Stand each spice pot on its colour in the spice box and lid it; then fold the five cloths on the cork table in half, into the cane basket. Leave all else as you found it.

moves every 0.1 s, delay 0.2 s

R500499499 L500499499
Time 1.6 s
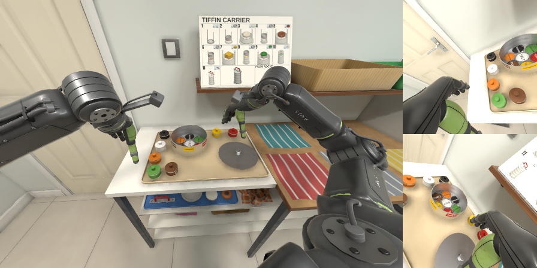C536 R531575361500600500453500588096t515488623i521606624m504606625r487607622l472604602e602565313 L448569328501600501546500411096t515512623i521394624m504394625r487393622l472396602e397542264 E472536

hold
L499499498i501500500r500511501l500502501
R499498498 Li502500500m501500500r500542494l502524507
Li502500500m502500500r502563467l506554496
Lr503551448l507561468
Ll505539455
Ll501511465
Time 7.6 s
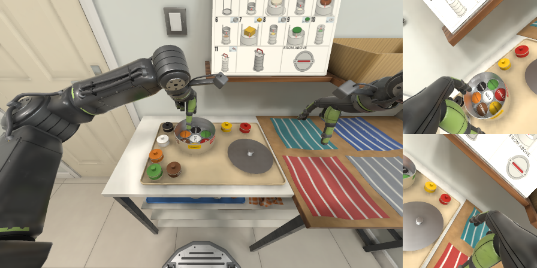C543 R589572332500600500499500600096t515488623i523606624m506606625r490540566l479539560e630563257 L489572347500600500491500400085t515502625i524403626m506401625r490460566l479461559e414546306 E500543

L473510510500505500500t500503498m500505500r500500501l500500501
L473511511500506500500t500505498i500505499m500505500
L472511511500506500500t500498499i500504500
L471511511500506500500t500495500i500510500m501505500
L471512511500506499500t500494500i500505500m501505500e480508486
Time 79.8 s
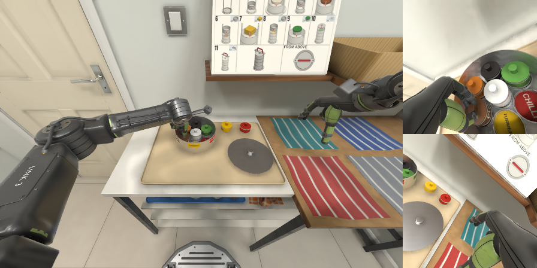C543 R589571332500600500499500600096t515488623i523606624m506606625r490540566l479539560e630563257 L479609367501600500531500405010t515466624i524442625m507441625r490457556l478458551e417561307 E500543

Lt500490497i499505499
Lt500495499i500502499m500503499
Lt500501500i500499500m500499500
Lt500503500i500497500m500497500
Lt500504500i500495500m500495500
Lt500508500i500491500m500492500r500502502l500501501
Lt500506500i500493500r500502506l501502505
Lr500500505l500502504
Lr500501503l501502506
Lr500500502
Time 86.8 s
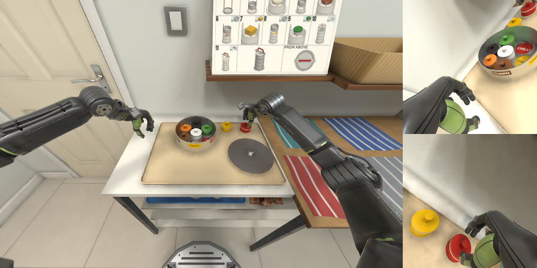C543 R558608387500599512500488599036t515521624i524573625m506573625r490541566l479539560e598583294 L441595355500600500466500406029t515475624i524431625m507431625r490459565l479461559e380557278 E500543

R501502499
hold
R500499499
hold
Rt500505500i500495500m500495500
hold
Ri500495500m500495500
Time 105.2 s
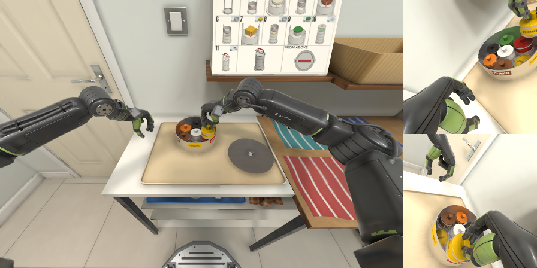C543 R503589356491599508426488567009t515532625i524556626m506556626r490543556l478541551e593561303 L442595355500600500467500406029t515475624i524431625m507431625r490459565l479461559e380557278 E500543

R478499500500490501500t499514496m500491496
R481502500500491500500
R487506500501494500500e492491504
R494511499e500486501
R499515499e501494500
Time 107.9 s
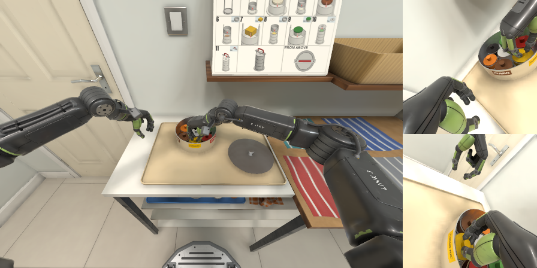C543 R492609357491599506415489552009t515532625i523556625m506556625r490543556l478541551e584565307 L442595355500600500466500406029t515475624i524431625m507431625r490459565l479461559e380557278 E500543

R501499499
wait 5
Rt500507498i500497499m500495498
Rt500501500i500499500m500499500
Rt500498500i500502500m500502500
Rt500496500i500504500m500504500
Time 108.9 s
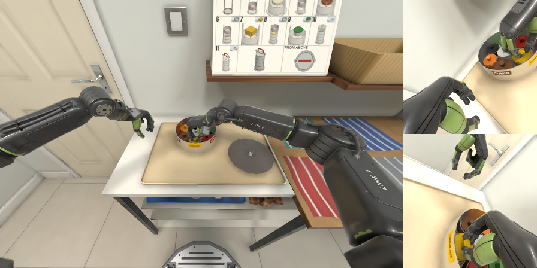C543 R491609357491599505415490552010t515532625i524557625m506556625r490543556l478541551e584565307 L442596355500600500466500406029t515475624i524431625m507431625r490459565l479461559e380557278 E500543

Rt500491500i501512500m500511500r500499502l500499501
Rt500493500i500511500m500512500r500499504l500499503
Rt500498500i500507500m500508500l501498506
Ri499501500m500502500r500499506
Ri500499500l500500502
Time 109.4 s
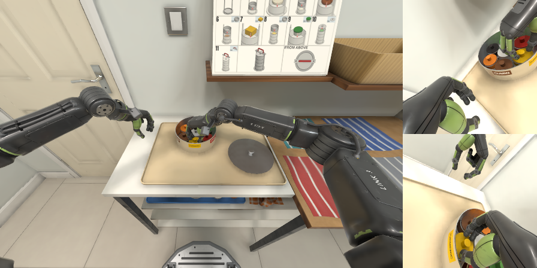C543 R492609357491599505415490552030t515524625i524569626m506569625r490542559l478540554e584565307 L442596355500600500466500406029t515475624i524431625m507431625r490459565l479461559e380557278 E500543

Rr500501503l500500502
Rr500500502
Rr500500502l501499503
Rl500500502
Rr500499501l500500502
Rr500499501
R501495498
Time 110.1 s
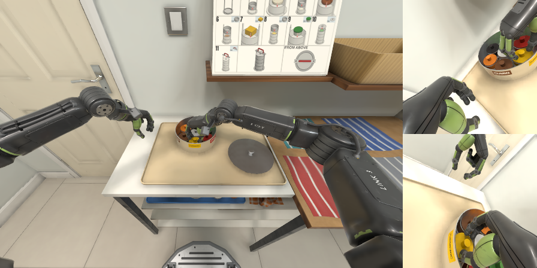C543 R492609357491599505415490552028t515525625i524568626m506568626r490541565l478539560e584565307 L442596355500600500467500406029t515475624i524431625m507431625r490459565l479461559e380557278 E500543

R501488498
R501481499i500501500
R501479499
R504481498500501500500t500499500m500501500
R508486498500503500500
R513491497500505499500i500501500m500502500
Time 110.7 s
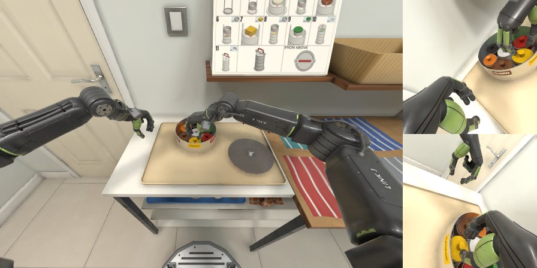C543 R492602356491599506415490552028t515525625i524569626m506568626r490540566l478539560e585560307 L442596355500600500466500406029t515475624i524431625m507431625r490459565l479461559e380557278 E500543

R519495495499507499500
R524498494499508499500t500499500i500502500
R526500493499508499500
R526500493499509500500t500498500i500502500m500501500
R526499493499510500500
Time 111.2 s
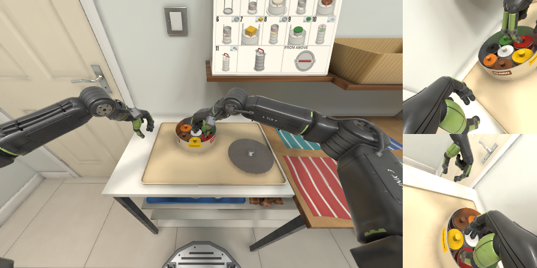C543 R501599355493600506422491562031t515524625i524570626m506570626r490540566l478539560e593558303 L442596355500600500466500406029t515475624i524431625m507431625r490459565l479461559e380557278 E500543

R527499493498510499500t500498500m500502500
R528499493498510498500i500501500
R529500493499510499500t500498500i500502500m500502500
R530500493499510499500
R530499493499510499500t500498500m500502500
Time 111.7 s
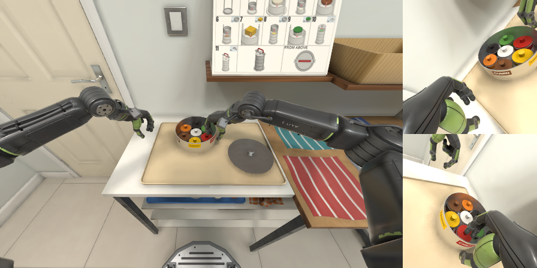C543 R516599351496600504435494576035t515522625i524572626m506572626r490540566l478539560e604557296 L441596355500600500466500406029t515475624i524431625m507431625r490459565l479461559e380557278 E500543

R529499493499510499500
R528499493498511499500t500498500i500502500m500502500
R528499493498510499500
R527499493499509499500t500498500
R526500493499509499500
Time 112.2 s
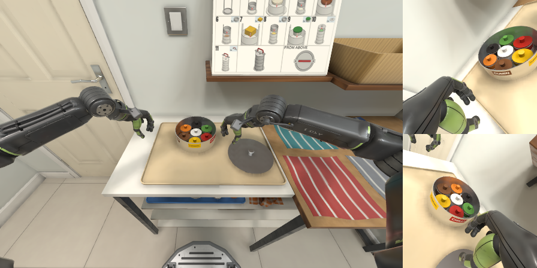C543 R533599348498600502452497588041t515519625i524575626m506575626r490540566l478539560e613557288 L441596355500600500466500406029t515475624i524431625m507431625r490459565l479461559e380557278 E500543

R524501494499509499500i500501500m500501500
R522503495499508499500
R520506496499506499500t501499500
R518510498499505499500
R515513499500504500500t500499500i500501500m500501500
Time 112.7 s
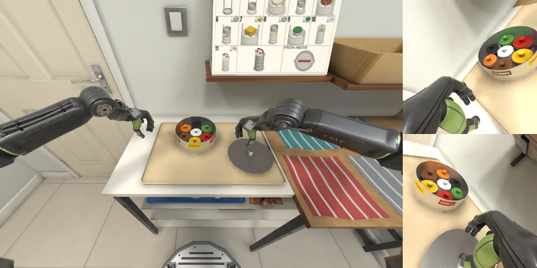C543 R545600345500600501466499594043t514518625i524576626m506576626r490540566l478539560e619557280 L441595355500600500466500406029t515475624i524431625m507431625r490459565l479461559e380557278 E500543

R514514499500503500500
R513513499500503500500t500499500
R513512499500504500500
R510510499
R505505499
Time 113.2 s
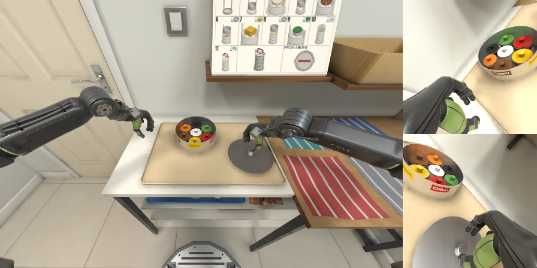C543 R553608345500600500473500596045t515517625i524577626m506577626r490540566l478539560e622560275 L441595355500600500466500406029t515475624i524431625m507431625r490459565l479461559e380557278 E500543

hold
hold
hold
R500500500
R500502500
R500504499
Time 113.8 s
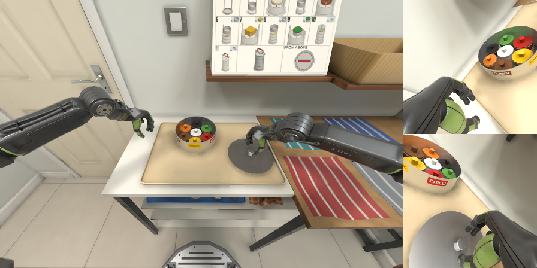C543 R555610345500600500474500597045t515517625i524577626m506577626r490540566l478539560e623560274 L441595355500600500467500406029t515475624i524431625m507431625r490459565l479461559e380557278 E500543

R500504499
R500504500
R500505500
R500505499
R500505499
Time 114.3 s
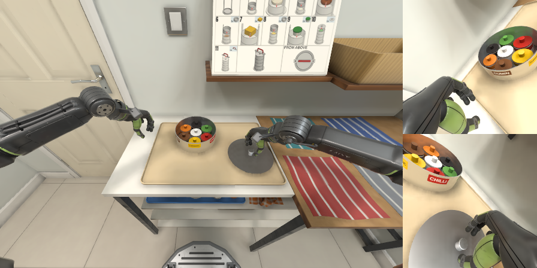C543 R555613345500600500474500597045t515517625i524577626m506577626r490540566l478539560e623561275 L441595355500600500466500406029t515475624i524431625m507431625r490459565l479461559e380557278 E500543

R500505499
R500504499e499499501
R500504499e499499501
R500504500e499501501
R500505499e499503501
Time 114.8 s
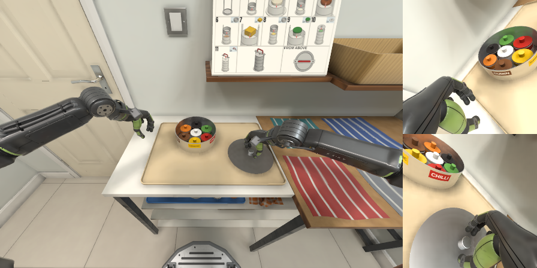C543 R555617345500600500474500597045t515517625i524577626m506577626r490540566l478539560e622562275 L441596355500600500466500406029t515475624i524431625m507431625r490459565l479461559e380557278 E500543

R500502499e499502501
Re499500501
hold
hold
Rt500506500i500494500m500494500
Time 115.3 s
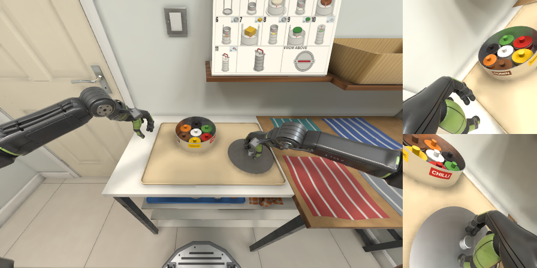C543 R555618345500600500474500597045t515517625i524577626m506577626r490540566l478539560e622563275 L441596355500600500467500406029t515475624i524431625m507431625r490459565l479461559e380557278 E500543

hold
Rt500506500i500494500m500494500
Rt500505500i500493500m500494500
Rt500505500i500494500m500494500
Rt500505500i500493500m500494500
Rt500505500i500493500m500494500
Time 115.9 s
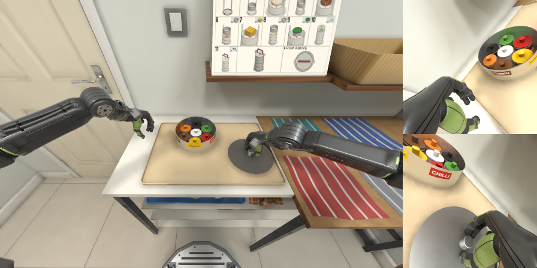C543 R555618345500600500474500597029t515524625i524568626m506569626r490540566l478539560e622563275 L441596355500600500467500406029t515475624i524431625m507431625r490459565l479461559e380557278 E500543

Rt500506500i500493500m500494500
Rt500501499i499499499m500494499
Rt500506498i499495498m500497498
Rt501516495i498491497m500494497r500500498l501500498
Rt502522493i498489497m500493496r500500497
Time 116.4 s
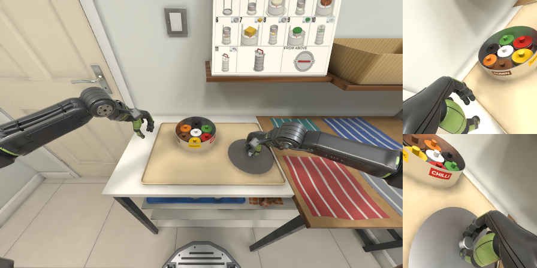C543 R555618345500600500474500597020t515527625i524562626m506561626r490540566l478539560e622563275 L441596355500600500467500406029t515475624i524431625m507431625r490459565l479461559e380557278 E500543

Rt502520494l501501497
Rm500492497r500500497l501500497
Rr500500497
Rr500500497l500500498
Rr500500497l500500498
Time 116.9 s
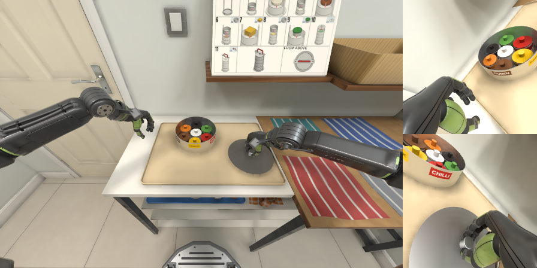C543 R555618345500600500474500597017t515529624i524561626m506561625r490540562l479539556e622563275 L441596355500600500466500406029t515475624i524431625m507431625r490459565l479461559e380557278 E500543

R500497499
R500491499r500501497l500501498
R500485499
R500482499
R499481499t502520494i498489496m499491496r499501499l500501498
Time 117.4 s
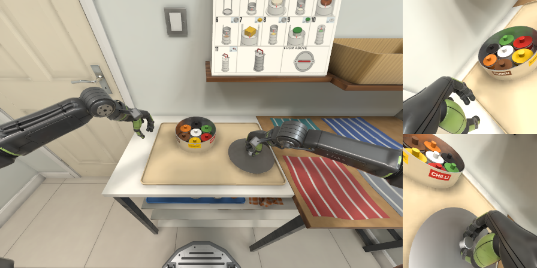C543 R555615345500600500474500597017t515529624i524561626m507561625r490541558l479540553e622562274 L441596355500600500466500406029t515475624i524431625m507431625r490459565l479461559e380557278 E500543

R499480499t503523493i498488496m499490496
R500480499t503525491i498487495m499489495r500501499
R500480499t503526491i498486495r500501499l500501499
R500480499
R500479499r500501499
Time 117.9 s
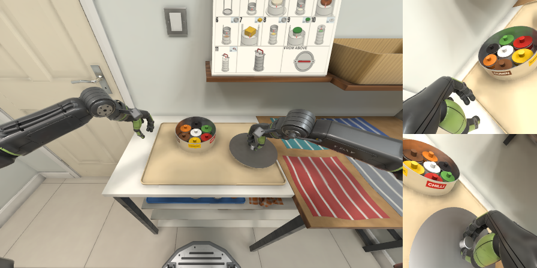C543 R555605345500600500474500597017t515529624i524561626m506561625r490542556l478542551e623558275 L441596355500600500467500406029t515475624i524431625m507431625r490459565l479461559e380557278 E500543

R499479499
R496482501
R492485503
R486491505
R480495508
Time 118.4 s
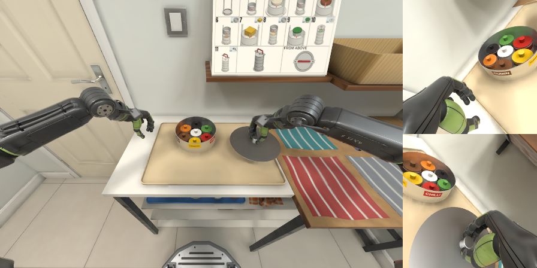C543 R553596346500600500474500597017t515529624i524561626m506561625r490543556l478542551e621555277 L441596355500600500467500406029t515475624i524431625m507431625r490459565l479461559e380557278 E500543

R478498509
R477498509e485497520
R477498509e482497519
R477498510e481498520
R476499509e481499519
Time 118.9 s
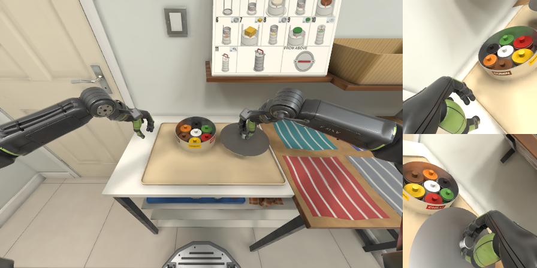C543 R541595351500600500474500597017t515529624i524561626m506561625r490543556l478542551e613554287 L441596355500600500466500406029t515475624i524431625m507431625r490459565l479461559e380557278 E500543

R476498509e482498517
R477498510
R477498510
R477498509
R477498509501500500500
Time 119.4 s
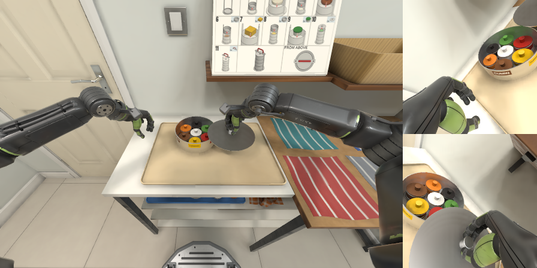C543 R528595357500600500474500597017t515529624i524561626m506561625r490543556l478542551e603553297 L441596355500600500467500406029t515475624i524431625m507431625r490459565l479461559e380557278 E500543

R477498510
R477498510
R478498509
R479498508
R480498508
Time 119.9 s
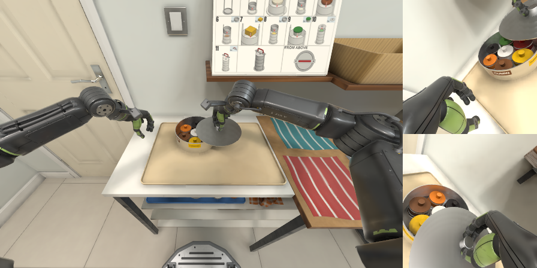C543 R515595363500600500474500597017t515529624i524561626m506561625r490543556l478542551e591553304 L442596355500600500467500406029t515475624i524431625m507431625r490459565l479461559e380557278 E500543

R481498508
R482498508
R483498507
R483498507
R484498507
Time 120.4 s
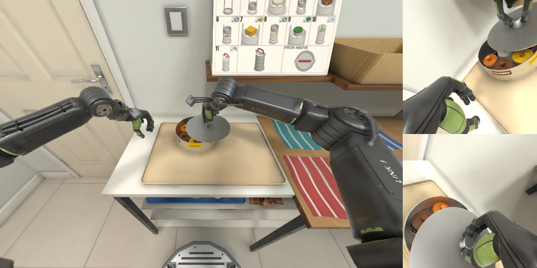C543 R504595367500600500474500597017t515529624i524561626m506561625r490543556l478542551e580552309 L442596355500600500467500406029t515475624i524431625m507431625r490459565l479461559e380557277 E500543

R484498506
R485498506
R486499505
R488501504
R492505503
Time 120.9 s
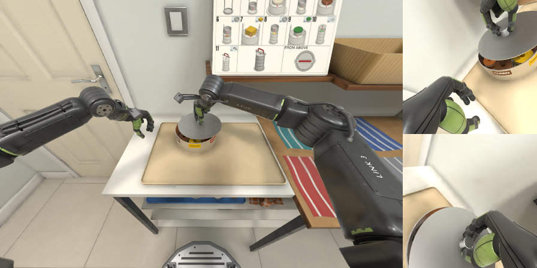C543 R495594371500600500474500597017t515529624i524561626m506561625r490543556l478542551e570552311 L442596355500600500467500406029t515475624i524431625m507431625r490459565l479461559e380557277 E500543

R496507502
R499504501
R500500499
hold
hold
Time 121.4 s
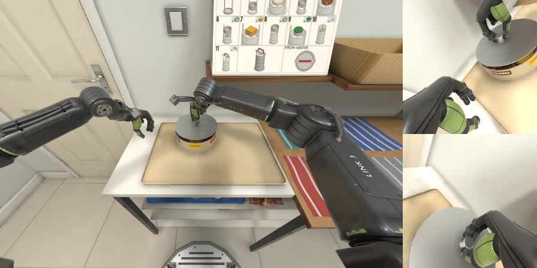C543 R493597373500600500474500597017t515529624i524561626m506561625r490543556l478542551e567553312 L442596355500600500466500406029t515475624i524431625m507431625r490459565l479461559e380557277 E500543

R501499499
R500500499
R500501499
R500502498
R501502498
R501502499
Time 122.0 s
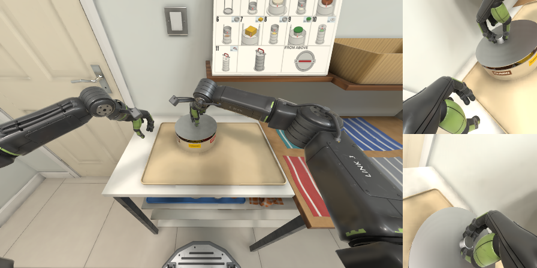C543 R492598373500600501474500597017t515529624i524561626m506561625r490543556l478542551e567554312 L442596355500600500466500406029t515475624i524431625m507431625r490459565l479461559e380557277 E500543

R501502499
R501503499
R501502499
R501502499
R501502499
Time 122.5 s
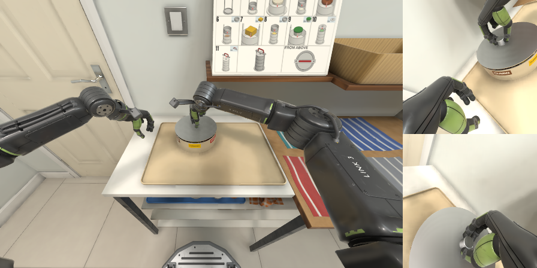C543 R492600372500600500474500597017t515529624i524561626m506561625r490543556l478542551e567555312 L442596355500600500467500406029t515475624i524431625m507431625r490459565l479461559e380557277 E500543

R501502499
R501502499
R501502499
R501501499
R501501499
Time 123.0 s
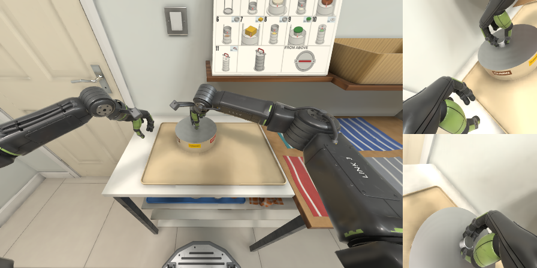C543 R492603372500600500474500597017t515529624i524561626m506561625r490543556l478542551e567556312 L442596355500600500467500406029t515475624i524431625m507431625r490459565l479461559e380557277 E500543

hold
R501498499
hold
hold
hold
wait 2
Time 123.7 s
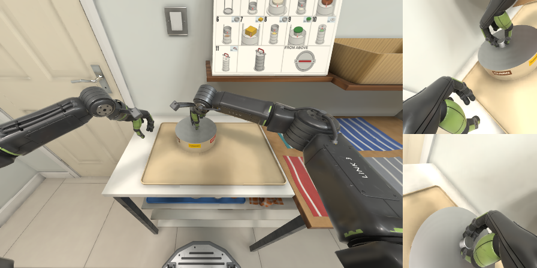C543 R492603373500600501474500597017t515529624i524561626m506561625r490543556l478542551e567556312 L442596355500600500466500406029t515475624i524431625m507431625r490459565l479461559e380557278 E500543

R501499499
R501501499
R501503499
R501505499
R501505499
R501506499
R501507499
hold
R501507499
hold
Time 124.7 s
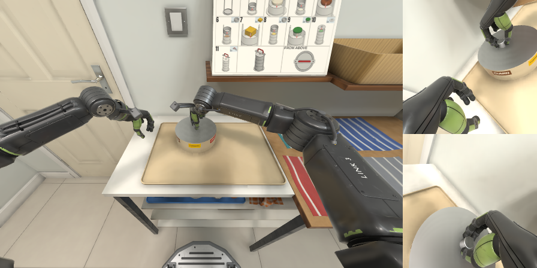C543 R492603373500600501474499597016t515529624i524560625m506560625r490543556l478542551e567556312 L442596355500600500467500406029t515475624i524431625m507431625r490459565l479461559e380557278 E500543

hold
hold
R501508498t505526490
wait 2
R501506499t504522493i497489496m500491497
R501505499t501509498i499495499m500496499
Rt500499500i500501500m500501500
R501504498t500497500i501503500m500503500
Rt500496500i500505500m500505500
Rt500487500i501515500m500514500r500498503l500499501
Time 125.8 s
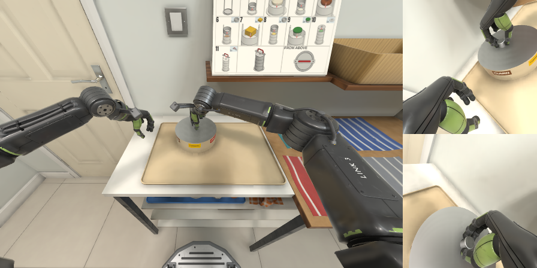C543 R492604373500600501474499597018t514528624i524561626m506561625r490543556l478542551e567556312 L442596355500600500466500406029t515475624i524431625m507431625r490459565l479461559e380557278 E500543

Rt501486500i499517499r500498506l501498505
Rt501487500i499516499r500499504l500498504
Rt501491500i499506500m501502500r500501505l501498506
Ri500498500r500500505
R502499499t500500501m501500500r500499505l501499504 Lt500501500i500499500m500498500
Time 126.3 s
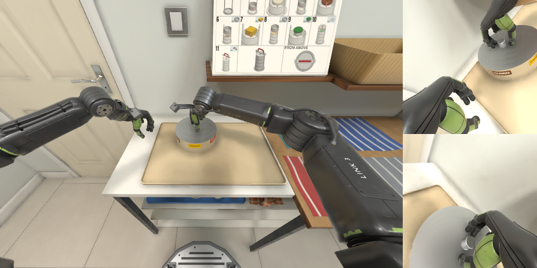C543 R492604373500600501474499597047t515515624i524580625m506575625r490541560l478540555e567556312 L442596355500600500467500406029t515475624i524431625m507431625r490459565l479461559e380557278 E500543

R501492499t500508500i500499500m500499500 L502498496
R501483499t500515499i499498500m500496499r500500498l500501499 L503497492500499500500t500502500i500498500m500498500
R502479497t501518498i499496500m500494499l501500497 L504496490500498500500
R504480495t500511498m500496499l501500498 L504496490500498500500t500503500i500498500m500498500
R509486490500501500500t500502499i500498500m499500500l501500500 L504497490500498500500
